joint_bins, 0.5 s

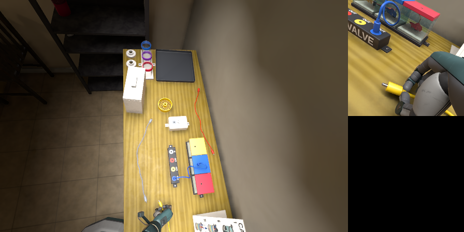R joints 72 60 109 -30 30, 265 -519 810, 33 -3 -94, -9 -100 0, 0, tips 17 36 106, 19 52 108, 7 44 63. Torso joints 718. Base. Camera 385 -480 1818, 32 -26 -91, -35 -93 14

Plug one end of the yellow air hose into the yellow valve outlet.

124 92 147 142 99 0 128 128 128 128 128 128 128 128 128 128 128 128 128
